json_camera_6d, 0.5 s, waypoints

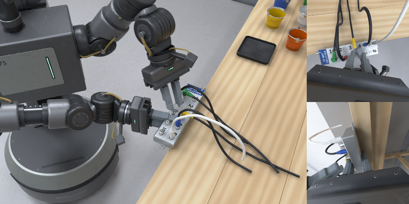R 58 57 853, 97 19 -16, 0 65 76, 22. L 54 2 814, 25 84 49, -78 47 -41, 19. Camera 1497, 0 -65 -76
{"right": {"position": [0.058, 0.057, 0.853], "rotation": [-0.251, 0.738, -0.626, -0.001, 0.646, 0.763], "gripper": 0.022}, "left": {"position": [0.054, 0.002, 0.814], "rotation": [0.571, 0.282, -0.771, -0.783, 0.470, -0.407], "gripper": 0.019}}

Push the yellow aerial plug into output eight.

{"right": {"position": [0.058, 0.065, 0.862], "rotation": [-0.251, 0.744, -0.619, -0.042, 0.631, 0.775], "gripper": 0.000}, "left": {"position": [0.081, 0.023, 0.824], "rotation": [0.606, 0.292, -0.740, -0.757, 0.496, -0.425], "gripper": 0.019}}
